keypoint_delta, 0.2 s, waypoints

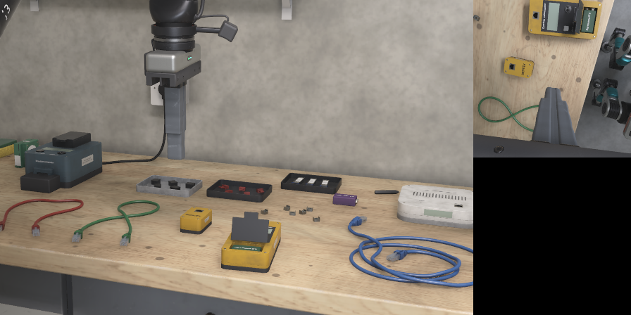R -92 259 1083, 1 100 6, -24 6 -97, 0. Camera 1321, 0 24 97, 100 -2 0

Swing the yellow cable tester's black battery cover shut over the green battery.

R621537450504497521506501521
